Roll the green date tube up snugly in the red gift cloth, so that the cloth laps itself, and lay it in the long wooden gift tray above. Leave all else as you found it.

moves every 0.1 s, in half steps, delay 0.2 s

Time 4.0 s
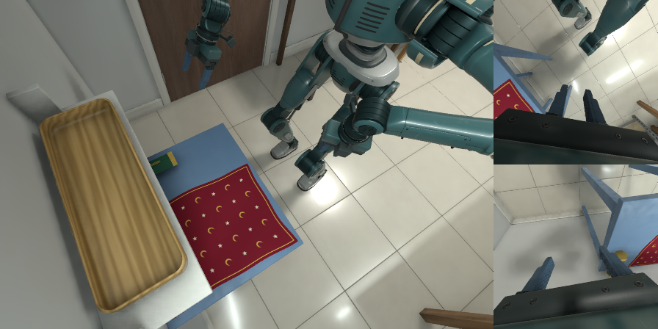C563 R465656402464588470563500422085e480593492 L567655339497598518596508473031e637580305

B512515495
B516519494
B519523493
B521527492
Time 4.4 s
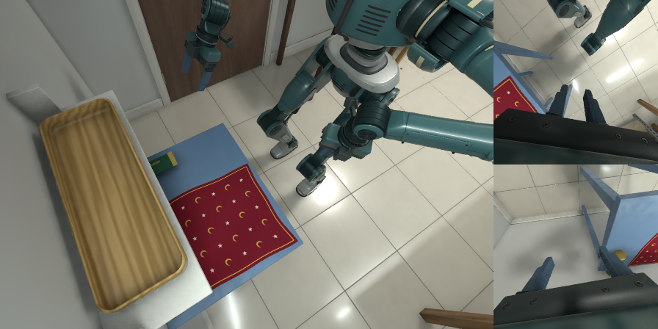C563 R465656397463588471562500421085e480593486 L565655332497598518596508472031e635580297

B524530491
B526533491
B528535490
B529537489
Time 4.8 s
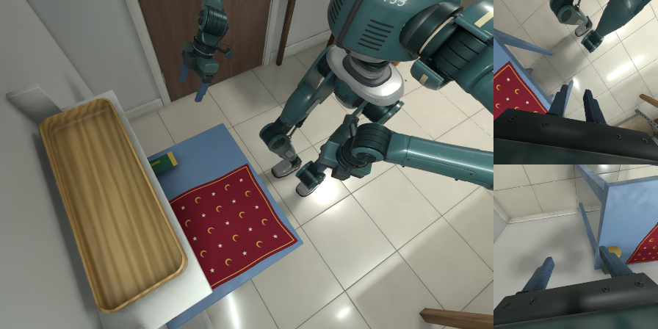C563 R463656384463588472560500420085e481593473 L562655317497598518595508470031e631580280

R500500500 B530537489
B530537489
B530537489
B529536489
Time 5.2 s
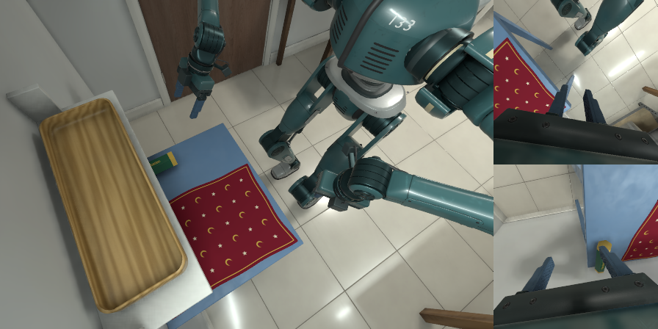C563 R461656370462588473558500418085e482593457 L558655300498598518594508467031e625580259

B528534490
B526532490
B523529491
B520525492
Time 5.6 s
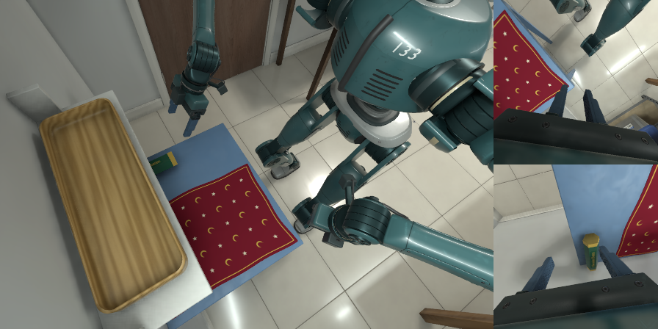C563 R458657353461588474555500416085e482593441 L553655280499598518593508464031e619580239

B517521494
B514517495
B510512496
B506507498
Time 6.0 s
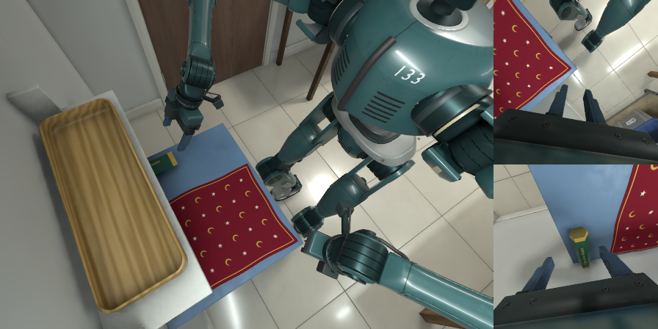C563 R456657345460588475553500415085e481593431 L549655270499598518592508462031e615580227

hold
hold
R497502500
R481516491
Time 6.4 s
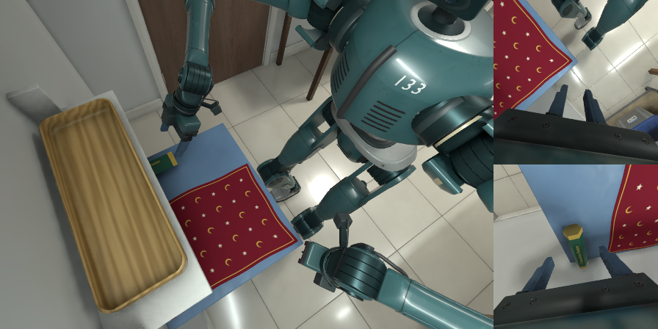C563 R456656342460588475553500415085e481593430 L548655267499598518592508461031e614580224

R464530480
R455536474
R455536474
R454536476
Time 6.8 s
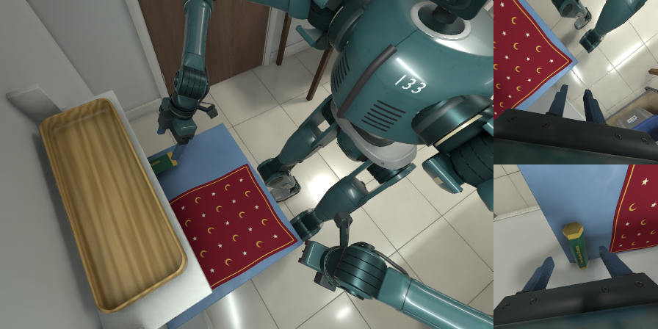C563 R451661339460588475553500415085e480595425 L548655267499598518592508461031e614580224

R457534479
R474522487
R491506495
R499500499
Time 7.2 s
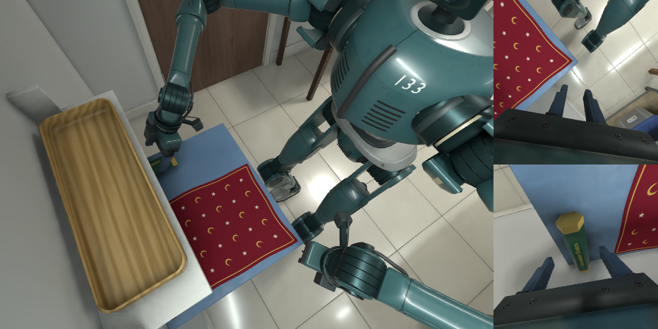C563 R441668334461589475553500415085e478599419 L548655267499598518592508461031e614580224

hold
R499504499
R489524495
R476546488500502503500
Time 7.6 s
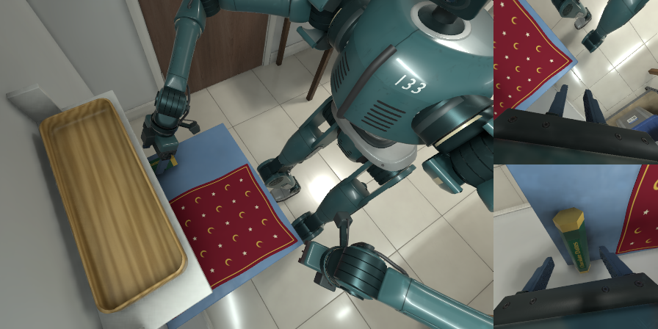C563 R441668334460588475553500415085e478599418 L548655267499598518592508461031e614580224

R473554485
R478548485
R488528492
R496510499
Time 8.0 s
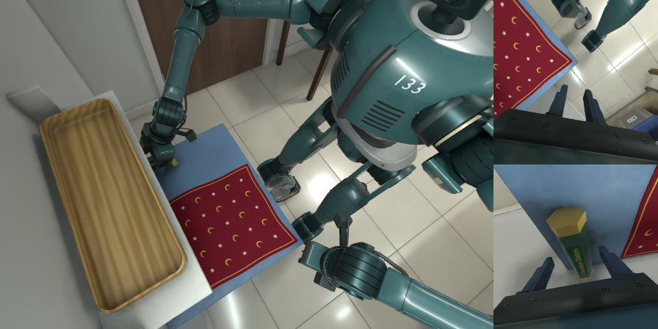C563 R436679331459588476552500414085e478604412 L548655267499598518592508461031e614580224

hold
R500500500500500500460
R500500500500500500460
R500500500500500500460
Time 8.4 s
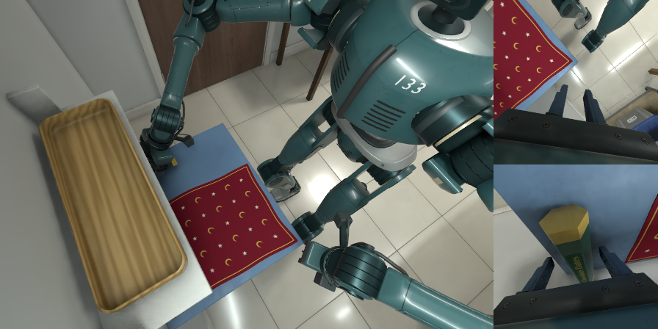C563 R435680331459588476552500414083e478605412 L548655267499598518592508461031e614580224

R500500500500500500460
R500500500500500500460
R500500500500500500460
R500500500500500500490
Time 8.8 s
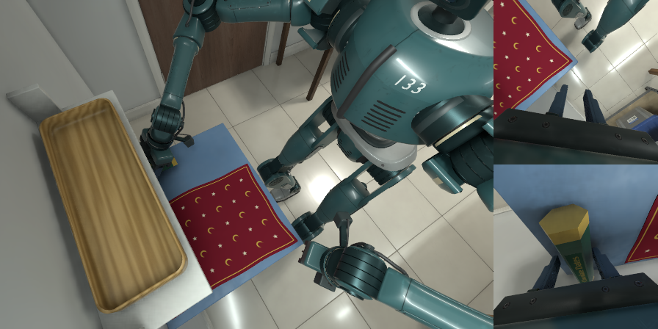C563 R435680331459588476552500415051e478605412 L548655267499598518592508461031e614580224

R500500500500500500490
R501496501500500500490
R514472508500500500490
R530448512500504500500
R540446505500512500500
